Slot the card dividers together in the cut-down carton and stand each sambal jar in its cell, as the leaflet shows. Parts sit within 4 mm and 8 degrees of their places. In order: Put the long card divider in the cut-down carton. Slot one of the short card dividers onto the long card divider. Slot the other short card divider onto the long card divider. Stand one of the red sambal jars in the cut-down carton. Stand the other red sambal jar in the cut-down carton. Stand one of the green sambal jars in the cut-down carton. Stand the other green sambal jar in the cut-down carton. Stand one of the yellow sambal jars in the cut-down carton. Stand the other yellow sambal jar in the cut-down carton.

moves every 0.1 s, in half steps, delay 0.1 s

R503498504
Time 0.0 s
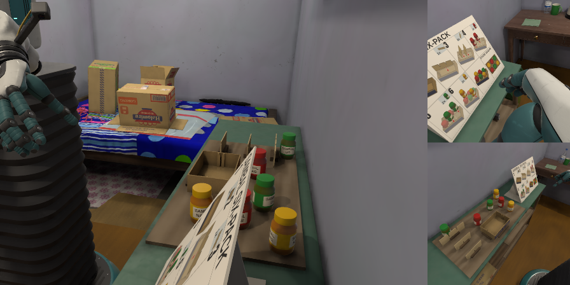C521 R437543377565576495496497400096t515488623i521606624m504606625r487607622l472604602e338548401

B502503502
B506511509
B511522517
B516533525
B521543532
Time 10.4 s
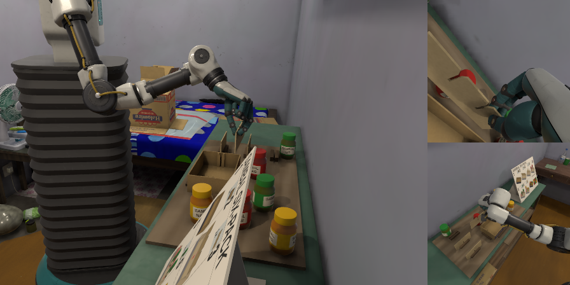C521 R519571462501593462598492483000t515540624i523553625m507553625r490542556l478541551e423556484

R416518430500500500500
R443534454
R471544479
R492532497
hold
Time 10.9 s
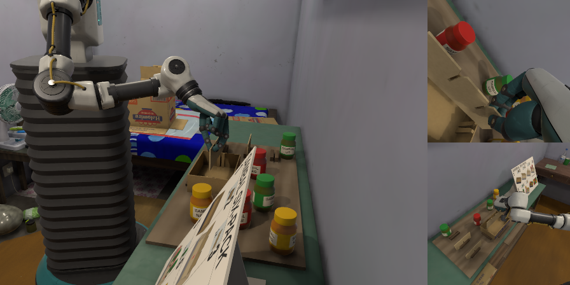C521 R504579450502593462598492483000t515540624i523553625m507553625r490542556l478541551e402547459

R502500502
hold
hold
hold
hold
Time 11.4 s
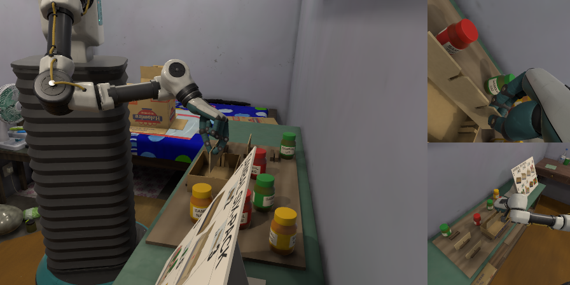C521 R504580450501593462598492483000t515540624i523553625m507553625r490542556l478541551e401547460

R502498502
hold
hold
hold
R502496502500496502500
R504496503497492504500
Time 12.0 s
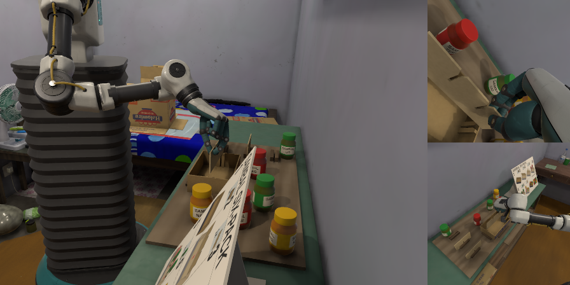C521 R505580450501593462598492483000t515540624i523553625m507553625r490542556l478541551e402547460

R504496503495492503500
R502500502
R500504502498500502500
R500508502
R501508506
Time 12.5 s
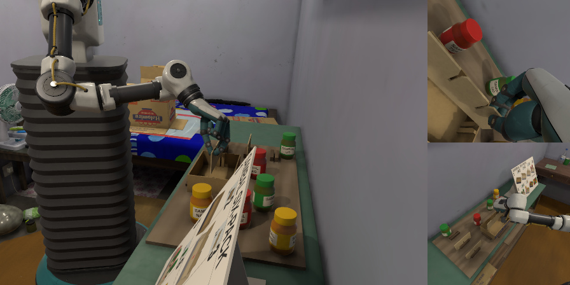C521 R505581450500592460599494487000t515540624i523553625m507553625r490542556l478541551e402548461

R501508508
R501510506504500499500
R498514500506500499500
R499524496506500499500
R499532496504500499500
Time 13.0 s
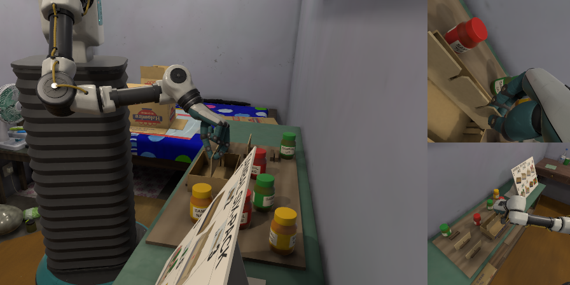C521 R505585450501593463599494487000t515540624i523553625m507553625r490542556l478541551e401549462

R500538500
R500536502
R499530504
R500522502
hold
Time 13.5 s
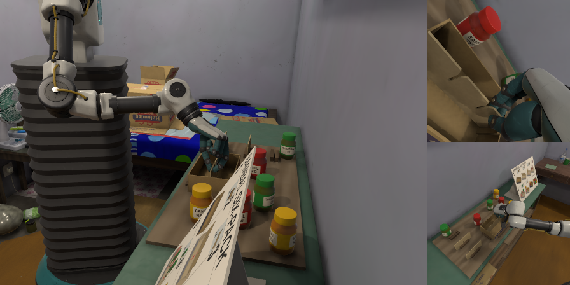C521 R505593450501593464599494487000t515540624i523553625m507553625r490542556l478541551e401551466

R500502502i499495498m498492496r500501499
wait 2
Rt501507498i500498499m500496498
Rt501500500i500500501m501500500r500499500
Rt500498500i500502500m501502500
Rt500496500i500504500m501504500
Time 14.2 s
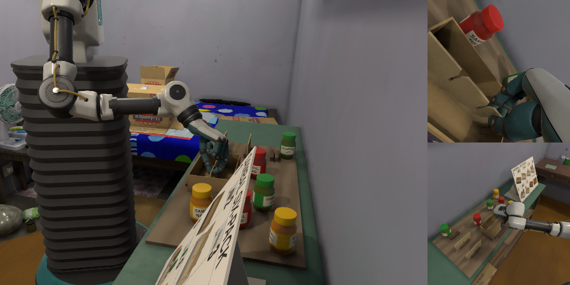C521 R505594450501593464599493487001t515538624i524554626m506554626r490542556l478541551e401552466

Rt500494500i500506499m500508500r500499502l500499501
Rt500494500i500506500m500507500r500499503l501498505
Rt500497500i500503500m500504500r500499507l500499504
Rm500501500l500499503
R499482504502500498500l500500502
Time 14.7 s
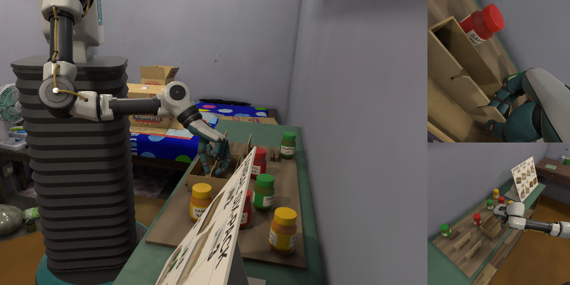C521 R505594450501593464599493487013t515532624i524560625m507561625r490540561l478540555e401552466

R499456504506500499500r500500502
R504442525514500498500t500499500i500502500m500501500r500500502l501500502
R508446562525502496500r500500502
R513460593532502493500r500500502l500500502
R515474608532502493500l500500502
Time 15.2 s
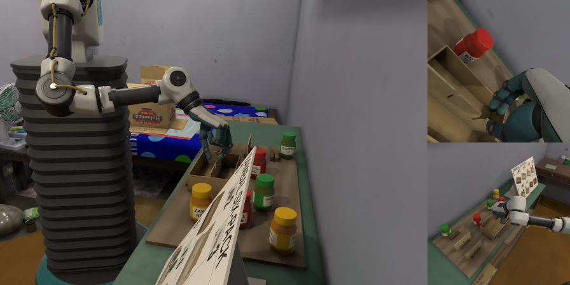C521 R506585458504597476599493485015t515532624i524562625m507562625r490540565l479539557e401549462

R516480614532502493500r500500501
R516484614534502493500
R514484612534502493500l501500501
R515484610534502493500
R515484610532502493500
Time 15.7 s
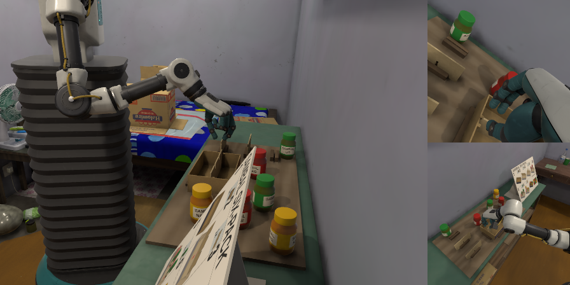C521 R510581486510599504598491481015t515532624i524562625m507562625r490540566l479539559e405558479

R516484614532502493500
R513494597529500495500
R508512566525500496500
R503520533517500497500
R500514512
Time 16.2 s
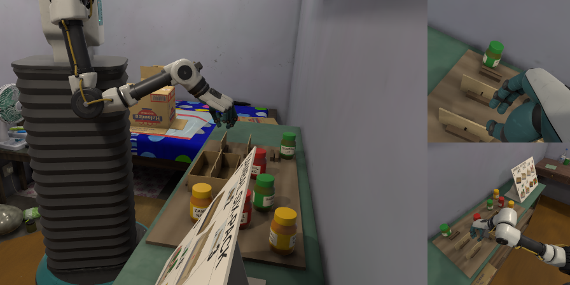C521 R514581509514595527597492478015t515532624i524562625m507562625r490540566l479539559e408563499

R499502504
hold
hold
hold
R500512502
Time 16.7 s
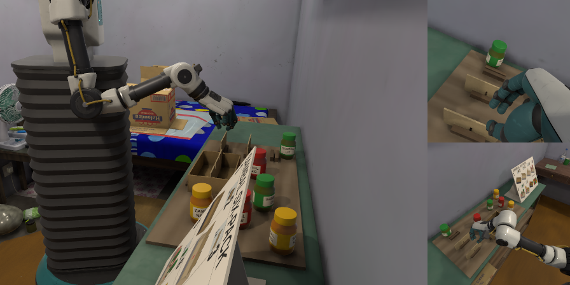C521 R514582510515594529597491478015t515532624i524562625m507562625r490540566l479539559e407564499

R498530502500502500500
R498542502
R498546502
R498542502
R498534502t500505500i500495500m500495500
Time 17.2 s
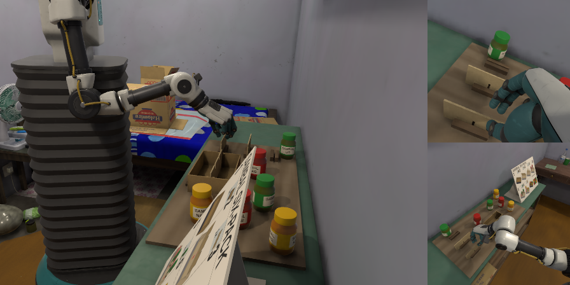C521 R514591510515594529597492477015t515532624i524562625m507562625r490540566l479539559e405564500

R500520502
R500508502t500505500i500495500m500494500
Rt500505500i500495500m500494500
Rt500504500i500495500m500494500
Rt500504500i500495500m500495500
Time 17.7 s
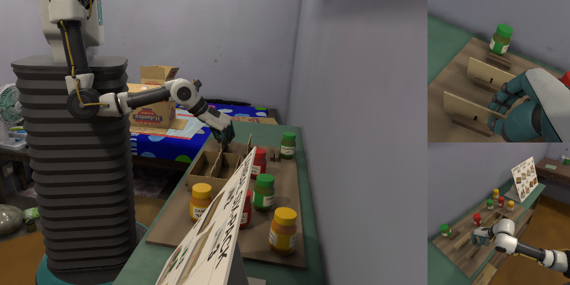C521 R514595510515594529597492477001t515538625i524555626m507554626r490540566l479539559e403564501

Rt500502499i500499499m499498499
Rt501507498i499498499m499497498r500500499l500500499
Rt501512495i499496498m499495496r500500497l500500497
Rt502513495i499495498m500494496
R500494502t501513496i499494498m500493497r500500497
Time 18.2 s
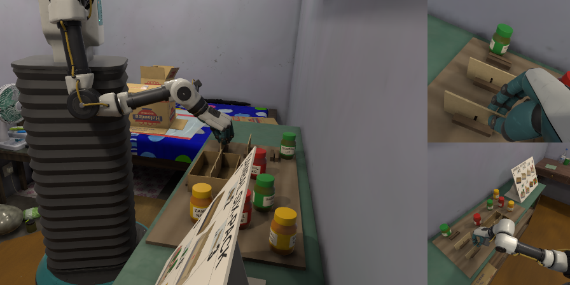C521 R514595510515594529597492477000t515540624i524554625m506553625r490540564l479539558e403564501

R498476502t501512496r500500497l501501498
R498454502500502500500l501501498
R500440500500508500500r500500497l501501498
R498438500500516500500r500500497l500500498
R497444495500526500500
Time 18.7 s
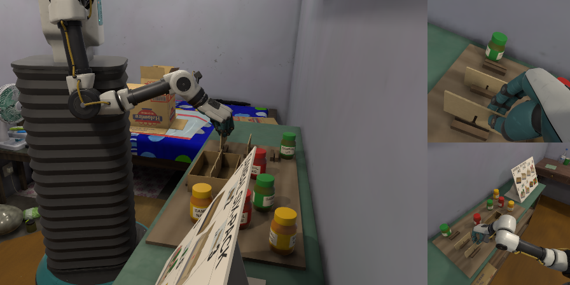C521 R514586510516594529596492473000t515540624i524553625m507553626r490540560l479541555e404564501

R494452487500534500500r500501497l500500498
R492462476500540500500
R487472466500542502500
R485482457500542502500r500501499l500501499
R484488449498540500500
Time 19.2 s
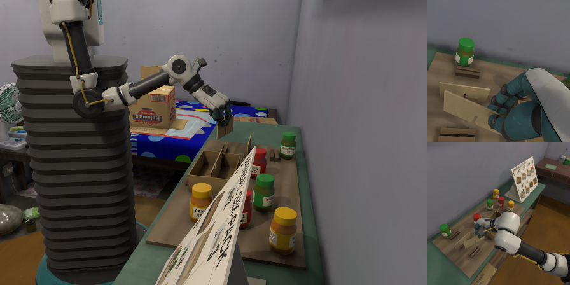C521 R512576503525594522581492442000t515540624i524553625m507553626r490541557l479541552e405565507

R483492445498540500500
R483492445500540500500m499493496r499501499l500501499
R484492447500542500500
R485492445498542502500
R484492447498540502500
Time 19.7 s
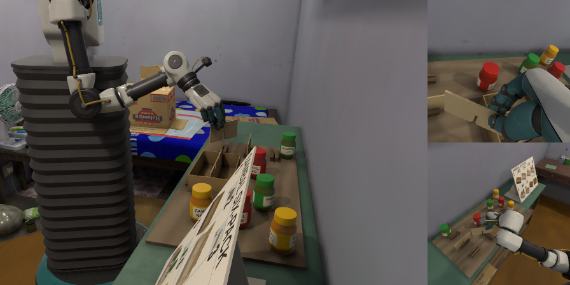C521 R508575489531594513558492419000t515540624i524553625m507553625r490542556l478542551e405564502

R485490445498540500500
R483492445500540500500
R485492445500540500500
R484492447500542502500
R484492447500542502500
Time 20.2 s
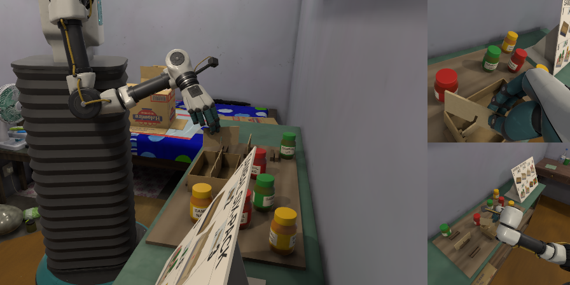C521 R504574475533594501527492404000t515540624i524553625m507553625r490542556l478542551e407563496

R484492447500540500500
R485492445498540500500
R484494447498542502500
R486498451500540502500
R491512468500534500500
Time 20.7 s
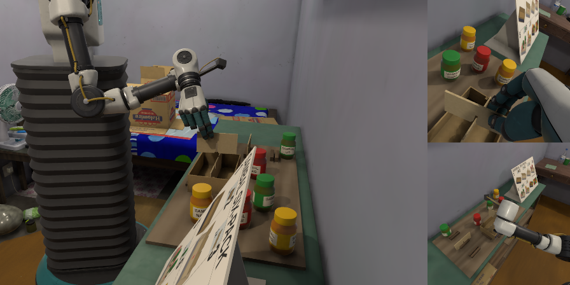C521 R500573459531595489489492401000t515540624i524553625m507553625r490542556l478542551e413559487

R495524483500526500500
R498518498
hold
hold
R498498502
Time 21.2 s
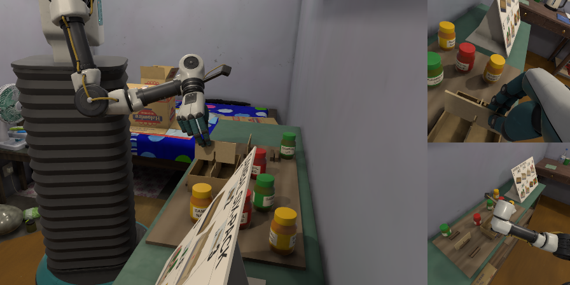C521 R499577457529595485477492403000t515540624i524553625m507553625r490542556l478542551e415559488

hold
R500500500497500504500
R504504501497496508500
R504510501498496510500
R502512502500496510500
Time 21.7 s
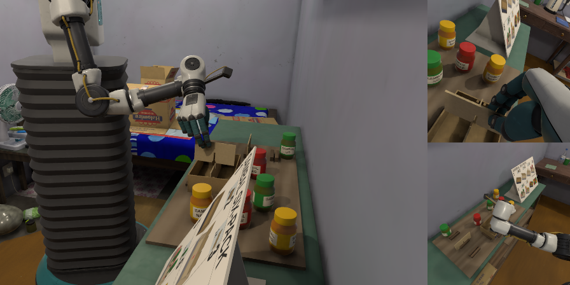C521 R500578456526595485479490403000t515540624i524553625m507553625r490542556l478542551e416559488

R500512502
R500512502500500502500
R502512502
R504508501
R504506501501500496500
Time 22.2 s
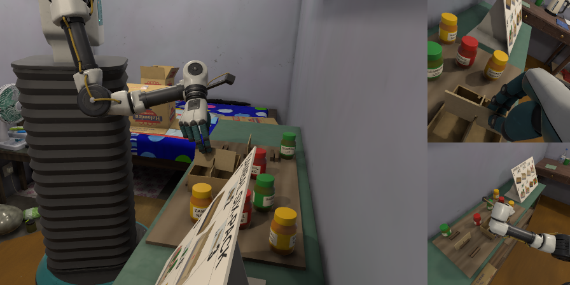C521 R500582456523596485480490403000t515540624i524553625m507553625r490542556l478542551e417559490

R498510502499500492500
R491520503498500489500
R489530504498500489500
R493536503
R498538502
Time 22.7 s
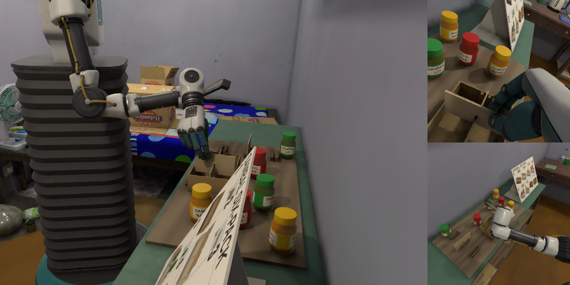C521 R499588456529594484479490403000t515540624i524553625m507553625r490542556l478542551e412561490

R500534502
R500526502
R500514502
R498506502
hold
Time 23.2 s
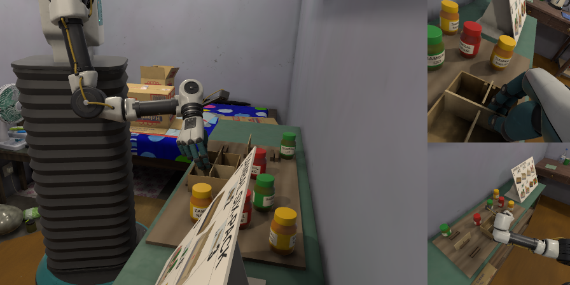C521 R500594456529594484479490403000t515540624i524553625m507553625r490542556l478542551e411561491

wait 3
Rt501506498i499497499m499497499
Rt501500500i500499500m500499500
Rt500498500i500502500m500502500
Rt500496500i500504500m500504500
Rt499494500i500507500m500508500r500499502l500499501
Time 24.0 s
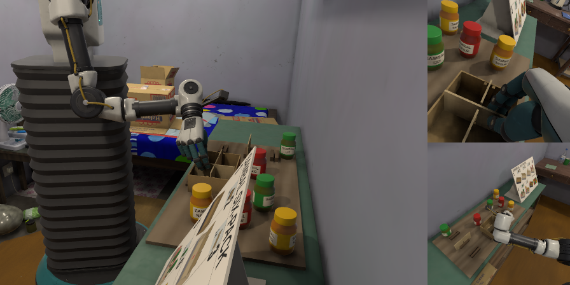C521 R499594456529594484479490403003t516537624i524555625m507555625r490542556l478542551e410561491

Ri500506500m500507500r501497503l501498504
Rt500497500m500504500r500499506l500499503
Ri500501500r500499504l501498505
R500484502498498500500r500500503l500500503
R501462504498494500500r500500502l500500503
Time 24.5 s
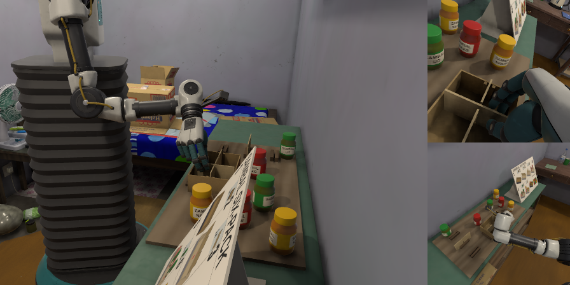C521 R499594456529594484479490403013t515533624i524561625m507561626r490540562l478540555e410561492

R505450507500484500500r500500502l500500502
R510454516500472500500r500500502
R516466527500462500500t500499500i500502500m499502500r500500502
R526476539500460498500r500500502l500500501
R533484546502460498500r500500502
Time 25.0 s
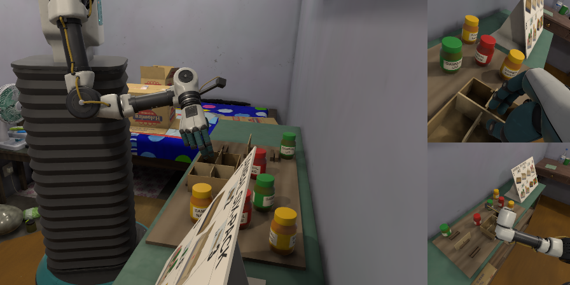C521 R503585461533594491503490401015t515532624i524562625m506562625r490540565l478540558e408561490

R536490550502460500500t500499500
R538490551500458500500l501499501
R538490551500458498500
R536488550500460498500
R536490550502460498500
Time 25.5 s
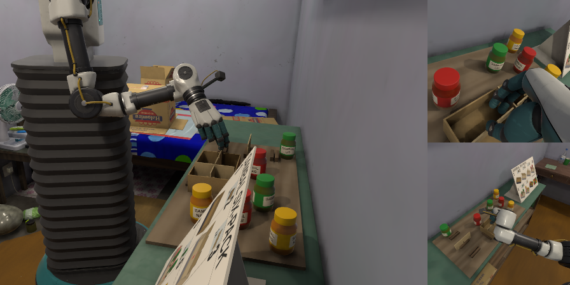C521 R511583472534594503534490407016t515531624i524563625m506563626r490540566l479539560e409562493

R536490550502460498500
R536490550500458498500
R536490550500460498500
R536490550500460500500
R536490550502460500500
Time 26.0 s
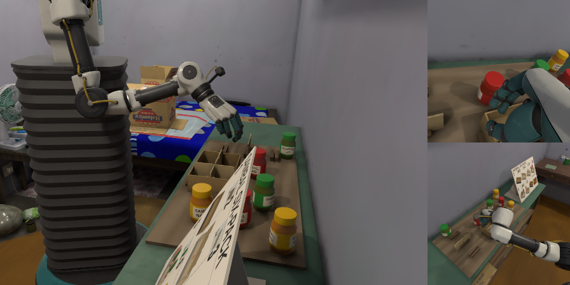C521 R521581485531594515564491424016t515531624i524563625m506563626r490540566l479539560e412562496

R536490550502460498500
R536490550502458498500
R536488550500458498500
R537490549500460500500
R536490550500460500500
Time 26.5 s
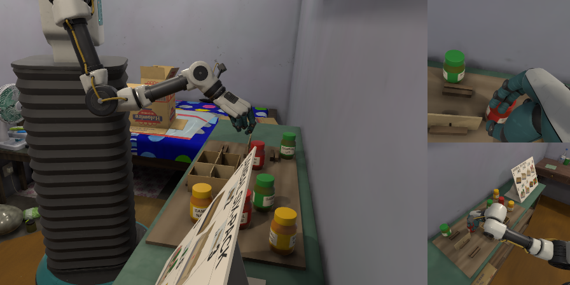C521 R530579498524594525587491451016t515531624i524563625m506563626r490540566l479539560e419561498

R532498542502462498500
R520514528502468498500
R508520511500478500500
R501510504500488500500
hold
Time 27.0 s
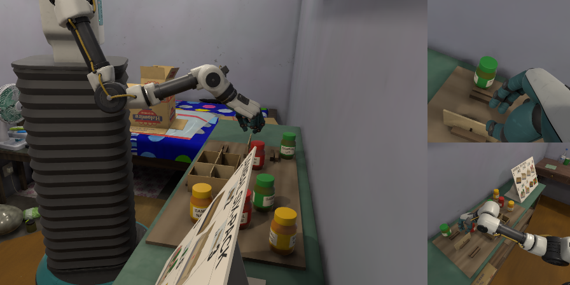C521 R536582505516594531597491477016t515531624i524563625m506563626r490540566l479539560e426558498

hold
hold
hold
R498512502
R497528504
R497542504
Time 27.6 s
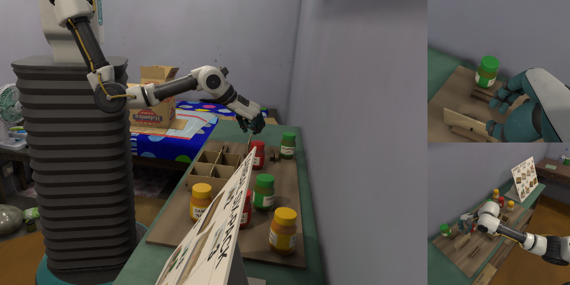C521 R536584505516594532597491477016t515531624i524563625m506563626r490540566l479539560e426558498

R499542504
R500542502
R498534502t500505500i500495500m500495500
R498518502
R495518503t500505500i500495500m500494500
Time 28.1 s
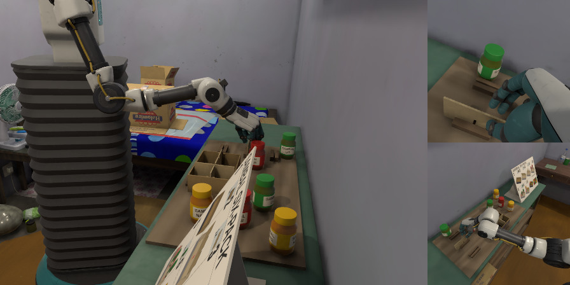C521 R536592506517594531597490477013t515533624i524561626m506561626r490540566l479539559e425559499

Rt500505500i500494500m500494500
Rt500504500i500495500m500494500
Rt500504500i500494500m500494500
Rt500502500m500498500
Rt500506498i499497499m500498498r500500499
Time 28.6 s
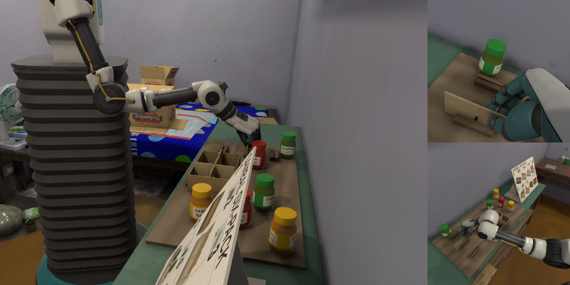C521 R536595506516594532597491477001t515538625i525554626m506553626r490540566l479539559e424559500

Rt501511496i498496498m500496497r500500497l500500498
Rt501514494i498495497m500494496l501500497
R500494500r500500497
R500474500t501513496i498493498m499493497r500500497l501501497
R498454502500502500500t501509497i499495498m499495498r500500497
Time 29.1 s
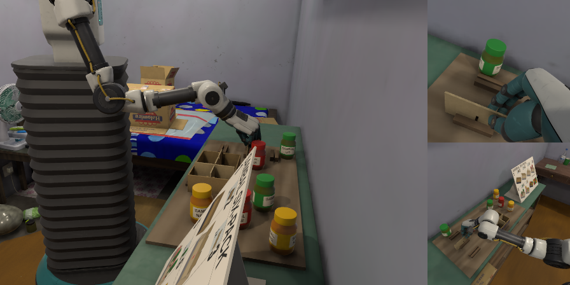C521 R536594506516594532597491477000t515540624i524553625m506553625r490540562l479539556e424559499

R498440502500508500500r500500497l500500498
R496440501500516500500t501509497i499495498r500500497l500500498
R492446499500526500500l500500498
R487454494500536502500
R480464487500540502500t501510497r500501498l500501498
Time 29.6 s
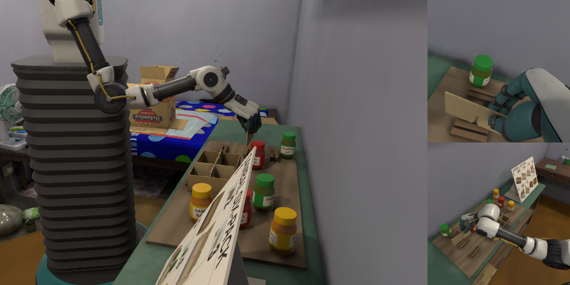C521 R535582505520593529593491464000t515539624i524553626m506553625r490540559l479540553e425559501

R477470482500540500500t501511496i499494498
R470478475500540500500t501513496m500494497
R464484470500540500500i498493497r499501499l500501499
R461490467500540500500
R461492465500540500500r499501499
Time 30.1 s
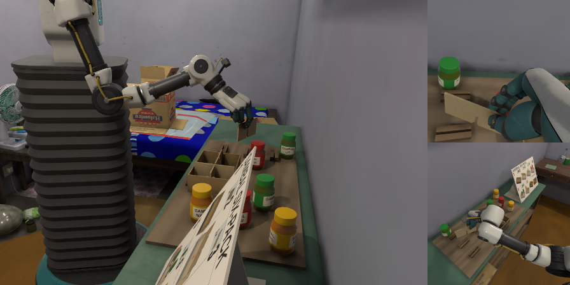C521 R529576498529593521575492434000t515539624i524553625m506553625r490541557l478541551e421561506

R461492465498542502500i499494498r500502499
R461490465498542502500
R461492465500540500500
R461494465500540500500
R461492463500540500500t501511496
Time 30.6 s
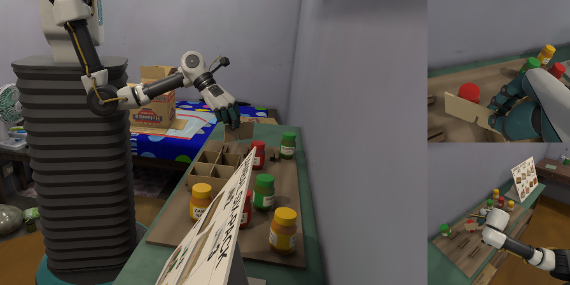C521 R518575488535593508544492410000t515540624i524553626m506553625r490543556l478541551e416563507

R463492466500540502500t501510497i499495498m499495498
R461492465498540502500t501509497
R461492465498542502500t501511496
R461492463500542500500t502512496i498494498m500494497
R463492464500540500500t502513495m500493497
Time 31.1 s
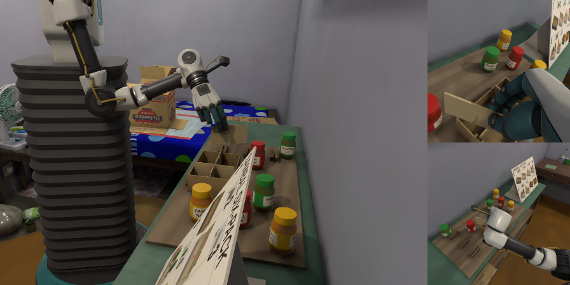C521 R510573479535594497513492401000t515540624i524553626m506553626r490543556l478541551e415563506

R465494466500540500500
R468500473500540502500t501511496m500494497
R479512482500534502500t501512496
R489522492500526502500t501509497i499495498m500495497
R496518497500516500500
